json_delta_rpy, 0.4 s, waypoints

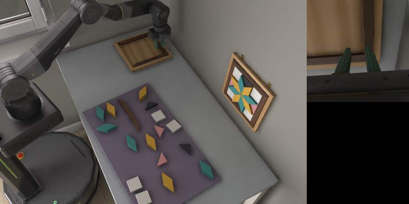R 790 -129 59, 0 0 -100, 96 -27 0, 26. Base. Camera -61 -997 1169, 41 44 -80, 73 -68 0

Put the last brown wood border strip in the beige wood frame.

{"arm": {"position": {"x": -103.4, "y": -64.5, "z": 3.6}, "rotation": {"roll": -0.4, "pitch": 0.1, "yaw": 0.1}, "grip": 0.26}, "base": {"forward": 0.2, "left": 0.2, "turn_left": 0.0}}
